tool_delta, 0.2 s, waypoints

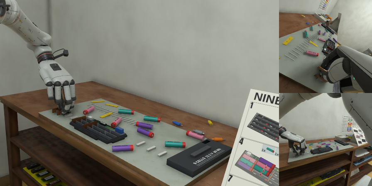R -282 397 1115, 4 100 -4, 70 -5 -71, 10, tips 21 50 176, 34 81 178, 9 82 178, -14 57 94, -30 55 84. Base. Camera 437, 1 28 96, 100 -5 0

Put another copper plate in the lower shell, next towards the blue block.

R500500500500500500494t500503500i500495500m500495500r500500499l500500500
